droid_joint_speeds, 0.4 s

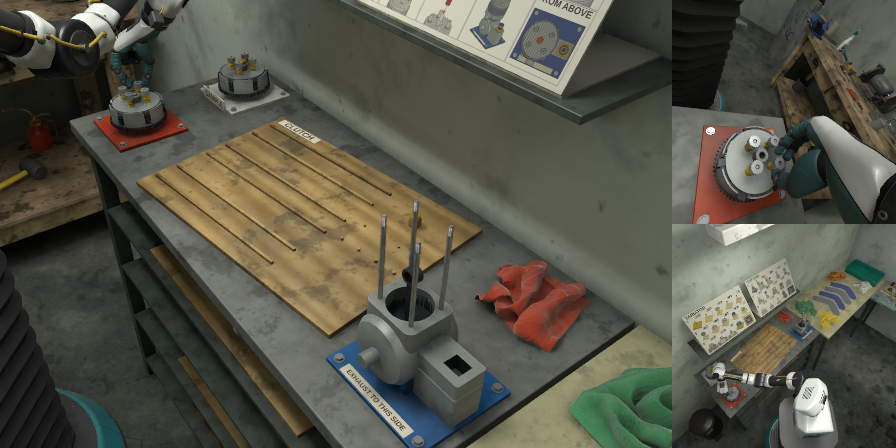R joints 45 16 58 50 -111 -95, 531 -272 100, 0 0 -100, -14 99 0, 18, tips 15 30 124, 24 63 125, 6 63 125, -10 40 66, -22 39 59. Torso joints 449. Base. Camera -761 -871 759, 78 10 -61, 13 -99 0

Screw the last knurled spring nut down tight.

[-0.45, 0.14, 0.74, 0.17, 0.45, 1.08, 0.90, 0.001, 0.014, -0.002, 0.000, -0.006, 0.000, 0.000, -0.005, 0.000, 0.000, 0.000, 0.000, 0.000, 0.000, 0.000, 0.000, 0.000, 0.000, 0.000]
